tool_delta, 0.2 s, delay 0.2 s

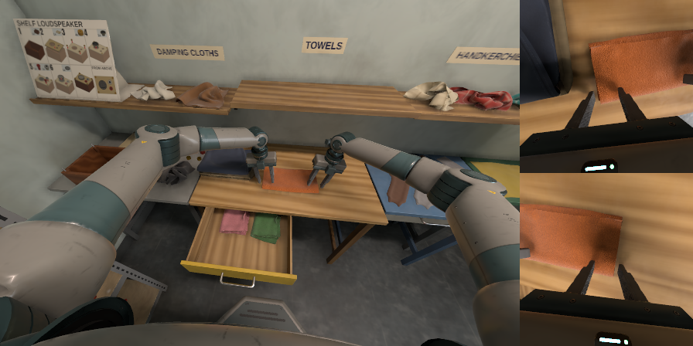R 272 665 529, -17 99 1, 98 17 -10, 56. L 30 665 554, 16 99 -2, 98 -16 -10, 56. Base. Camera 1487, 0 74 67, 100 0 0

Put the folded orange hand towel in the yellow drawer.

R502503523500501500500 L502495523500501500500 B500500500
